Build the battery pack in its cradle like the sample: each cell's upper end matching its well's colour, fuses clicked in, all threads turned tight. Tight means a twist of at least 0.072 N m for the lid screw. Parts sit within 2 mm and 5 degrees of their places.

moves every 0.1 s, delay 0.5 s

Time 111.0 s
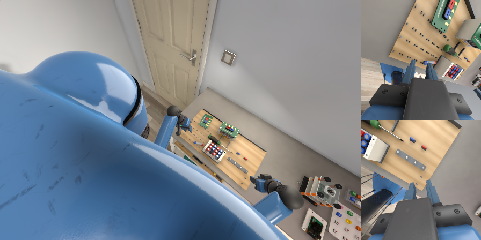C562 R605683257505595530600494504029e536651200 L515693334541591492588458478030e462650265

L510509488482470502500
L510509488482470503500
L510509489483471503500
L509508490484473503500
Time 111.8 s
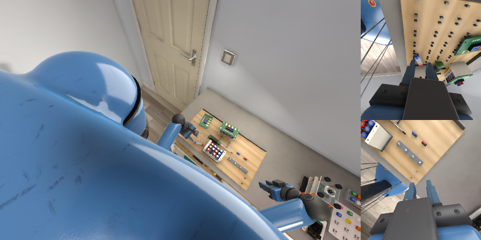C562 R611682252494595531598500518029e544652206 L525702323546588486563479575030e458650262

hold
hold
L500505500
L500512500
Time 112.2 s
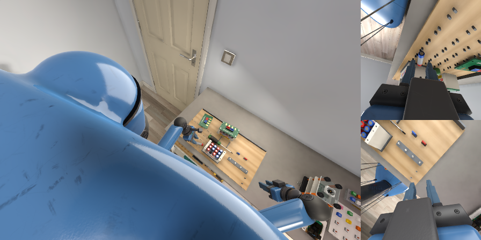C562 R611682252494595531598500518029e544652206 L528705320548587484534498594030e457649262

L500516500
L500516500
L500513500
L500509500
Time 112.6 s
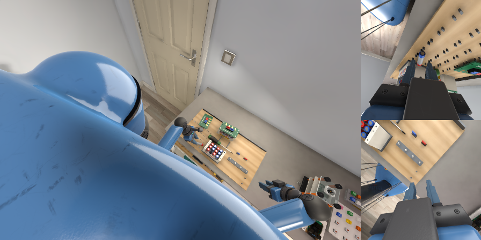C562 R611682252494595531598500518029e544652206 L528705319547587484532500595030e457650262

hold
hold
L500500500500500500470
hold
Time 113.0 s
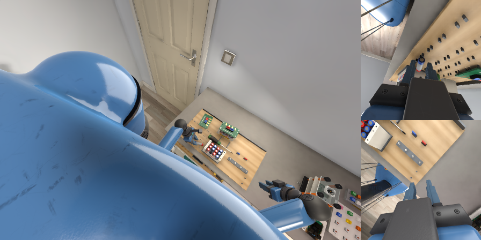C562 R611682252494595531598500518029e544652206 L528711320547587484532500595030e457650263

hold
hold
hold
hold
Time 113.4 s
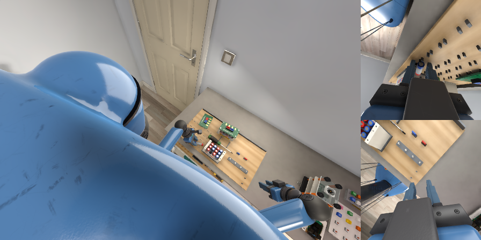C562 R611682252494595531598500518029e544652206 L528714320547587484532500595030e458650263

hold
hold
L499490500
L499479499501500500500
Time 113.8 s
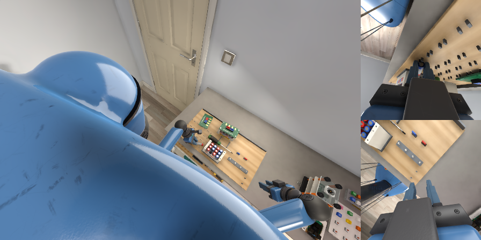C562 R611682252494595531598500518029e544652206 L528714320547587484532500595017e458650263

L500469499501501500500
L501463499502502500500
L503464498507505500500
L505469497512509501500
L506476495518514501500
L508482493523518501500
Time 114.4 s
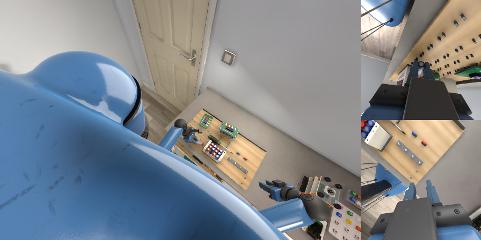C562 R611682252494595531598500518029e544652206 L528708319547587485532499595017e457650262

L509485493525521500500
L509487493525522501500
L510489492525522501500
L511491492525523501500
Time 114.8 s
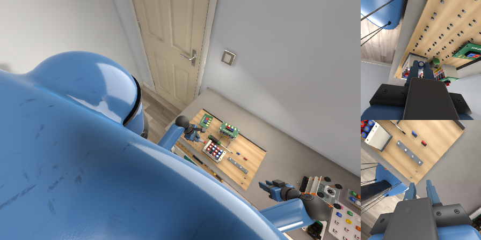C562 R611682252494595531598500518029e544652206 L530693319545589492542487590017e454649261

L511492492525523502500
L511492491525524502500
L511492491524524502500
L511494491524523502500
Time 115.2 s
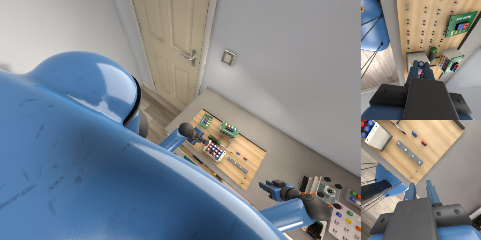C562 R611682252494595531598500518029e544652206 L534687315544589512567458561017e445647261

L511495491525523502500
L511496490525523502500
L512497490525523503500
L511499490525523503500
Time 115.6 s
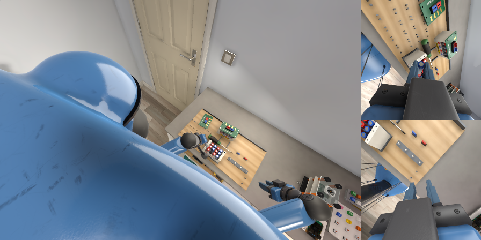C562 R611682252494595531598500518029e544652206 L538683311549582528583446514017e436645266

L511500489525522503500
L511500489525521503500
L511502490524520503500
L510503491522518503500
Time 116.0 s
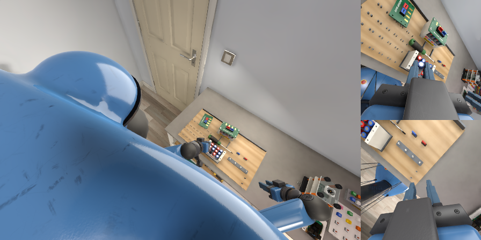C562 R611682252494595531598500518029e544652206 L544681307559571539581453464017e431644272

L508504492517514502500
L505504494511510501500
L502502497506505501500
hold
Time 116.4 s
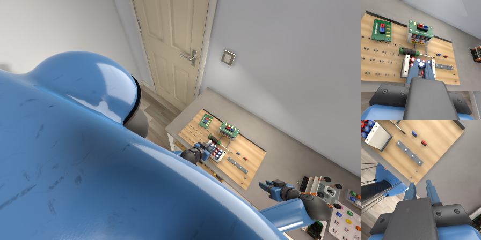C562 R611682252494595531598500518029e544652206 L549681303569558543563479425017e428643279

hold
L500508501
L500516501499499500500
L500520501
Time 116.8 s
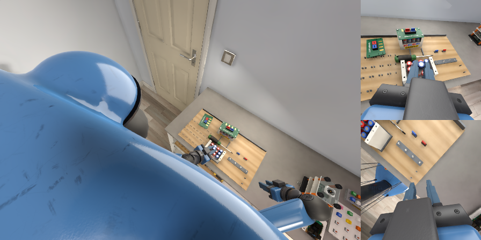C562 R611682252494595531598500518029e544652206 L552683300576550541548500412017e428643282

L500519500499500500500
L500515500
L500510500
hold
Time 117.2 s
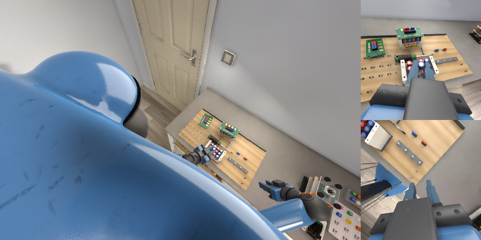C562 R611682252494595531598500518029e544652206 L552686300576550541548500412017e428643282

hold
hold
L500502500
L499505500500500500510
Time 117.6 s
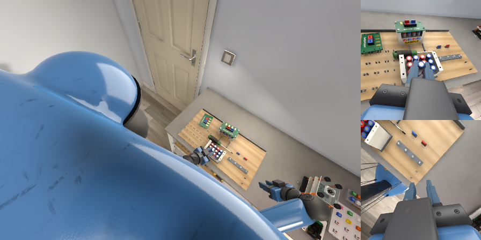C562 R611682252494595531598500518029e544652206 L552693300576551541548499412017e430643281

L499504500500500500508
hold
hold
hold
hold
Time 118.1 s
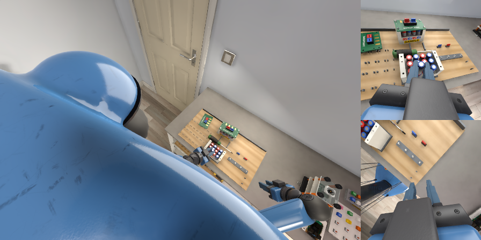C562 R611682252494595531598500518029e544652206 L552694300576551541548499412017e430644281

hold
hold
hold
hold
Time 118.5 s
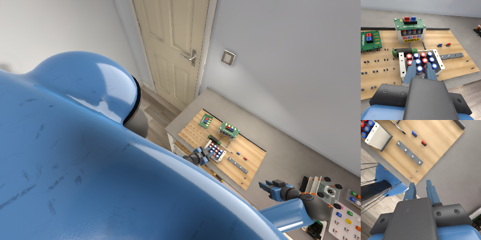C562 R611682252494595531598500518029e544652206 L552695300576551541548499412025e430644281

L500495510504499504540
L501489522508497508540
L502485533510497513540
L501484541511497519540
L500486548511499524530
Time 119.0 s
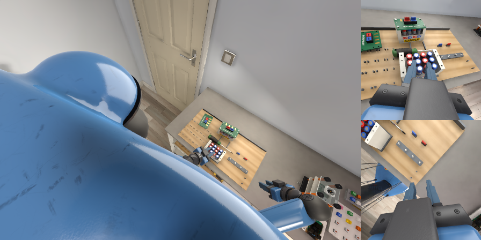C562 R611682252494595531598500518029e544652206 L552695300576551541548499412025e430644281

L501490551510502526500
L501496550506506528500
L500502549502509529500
L500508546499512528500
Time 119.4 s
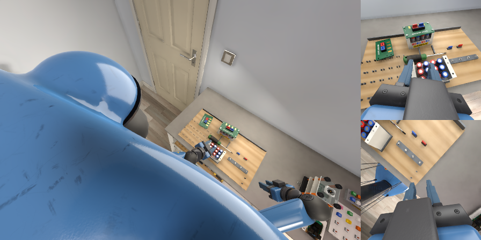C562 R611682252494595531598500518029e544652206 L552690311566556550550517415048e434645277

L500512542495515527500
L501515538491517525500
L501518534489519523500
L500520530486519520500
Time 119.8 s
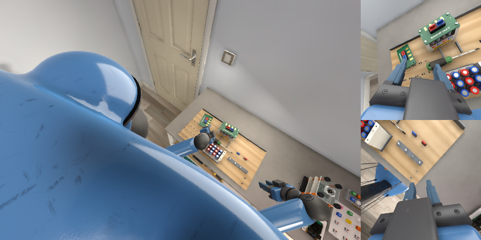C562 R611682252494595531598500518029e544652206 L552687333543572554532544416070e450650273

L499521526484519518500
L499519522482518516500
L499517518482516514500
L499513513484512510500
